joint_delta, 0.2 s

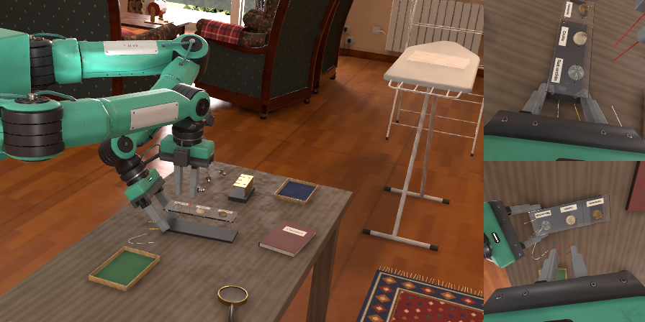R joints 95 -8 -94 70 -84 85 -23, 566 190 127, 0 4 -100, 98 19 1, 23. L joints 97 46 -126 135 -149 80 -63, 500 228 17, 62 15 -77, 23 -97 0, 59. Torso joints 562. Camera 1233 -990 742, -38 85 -37, 89 44 8

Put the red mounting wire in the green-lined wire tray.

R491585493612497467546499 L501501500500501499499494
